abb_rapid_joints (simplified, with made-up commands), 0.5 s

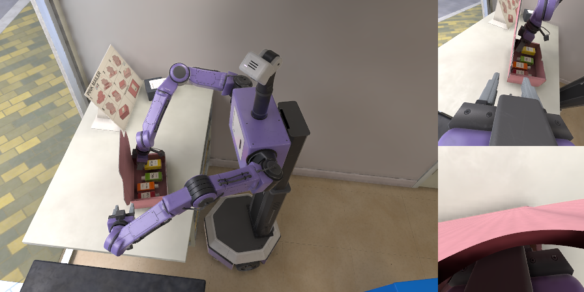R joints 104 18 51 84 -70 -60 83, 587 -85 52, 26 0 -97, -2 -100 0, 19. L joints 113 16 -4 52 -160 105 24, 630 224 204, -1 -86 -50, -100 1 0, 50. Torso joints 832. Base. Camera 409 857 1394, -14 -60 -79, -98 17 5
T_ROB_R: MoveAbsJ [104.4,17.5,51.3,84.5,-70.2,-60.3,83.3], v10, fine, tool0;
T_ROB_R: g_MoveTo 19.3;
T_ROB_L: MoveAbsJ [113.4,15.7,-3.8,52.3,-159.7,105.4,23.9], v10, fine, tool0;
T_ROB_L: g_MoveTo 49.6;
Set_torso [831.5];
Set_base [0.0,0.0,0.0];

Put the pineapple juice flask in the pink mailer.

T_ROB_R: MoveAbsJ [101.3,15.9,49.6,82.1,-72.9,-56.6,83.0], v80, fine, tool0;
T_ROB_R: g_MoveTo 32.3;
Set_base [0.1,0.0,0.0];
